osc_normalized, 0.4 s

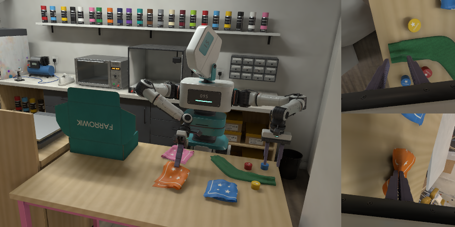R 563 -51 62, 72 1 -70, 70 0 72, 3. L 455 403 103, 0 0 -100, 1 -100 0, 49. Base. Camera 1768 224 747, -92 -24 -32, -27 96 4

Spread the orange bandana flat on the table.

[-0.165, 0.000, -0.114, -0.001, -0.085, 0.001, 1.00, 0.000, 0.000, 0.000, 0.000, 0.000, 0.000, 0.23, 0.000, 0.000, 0.000]
